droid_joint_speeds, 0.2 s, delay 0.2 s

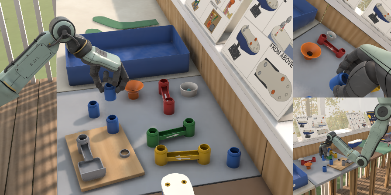R joints -1 13 112 -13 -90 18, 634 -22 132, 1 0 -100, 93 -37 1, 29, tips 20 32 148, 31 78 149, 8 82 150, -14 51 68. Torso joints 669. Base. Camera 213 -1124 857, 38 74 -55, 88 -47 -3

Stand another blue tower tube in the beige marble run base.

[0.51, -0.02, 0.06, 0.24, -0.02, -0.38, 0.87, 0.000, 0.000, 0.000, 0.000, 0.000, 0.000, 0.000, 0.000, 0.000, 0.000, 0.000, 0.000, 0.000, 0.000, 0.000, 0.00]
